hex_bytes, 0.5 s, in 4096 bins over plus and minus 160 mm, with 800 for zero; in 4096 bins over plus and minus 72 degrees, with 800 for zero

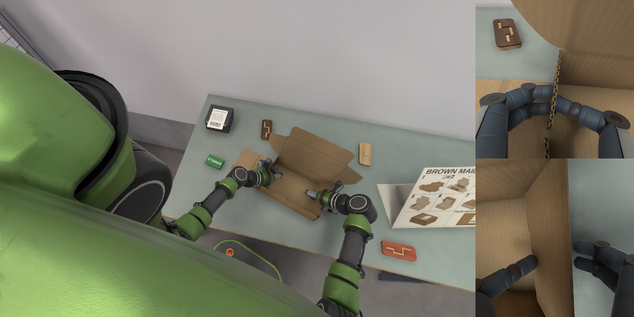R 340 893 264, 4 97 23, 86 8 -51, 43, tips 0 -28 128, 12 31 134, -12 31 135. L 160 888 426, 47 58 67, 83 -4 -55, 0, tips 0 4 126, 12 -9 132, -12 -11 129. Base. Camera 926, 0 89 46, 100 0 0

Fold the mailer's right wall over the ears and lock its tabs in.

8038138247DF801803AFC80081380A8007E57E28007EF7E0800800800800800800FFF800800800800800800800800800800800800
